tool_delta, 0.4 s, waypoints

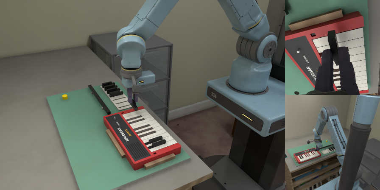R -35 425 721, -1 100 0, 91 1 41, 8. Base. Camera 514, 0 49 87, 100 0 0

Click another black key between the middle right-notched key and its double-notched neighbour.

R428501500500500598492 B500500500
